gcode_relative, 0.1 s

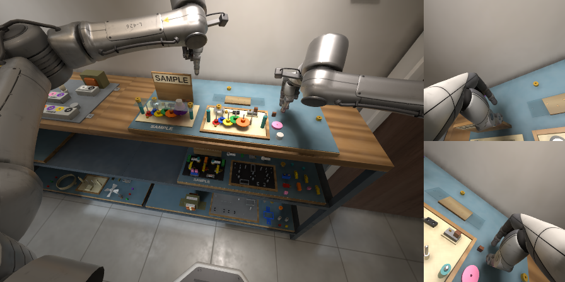R 667 -150 936, 0 0 -100, 100 0 0, 9, tips 16 33 134, 17 69 136, 7 47 80, -11 44 71. L 723 164 1021, 0 -1 -100, -95 -32 1, 11, tips 15 -31 135, 17 -70 136, 7 -47 80, -11 -44 71. Base. Camera 134 13 1296, 67 11 -74, 16 -99 0

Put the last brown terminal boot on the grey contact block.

T1 G91 G1 X0.0 Y0.0 Z0.0 A0.0 B0.0 C0.0 S8.9
T2 G91 G1 X12.5 Y17.7 Z1.9 A0.4 B0.0 C4.4 S11.4
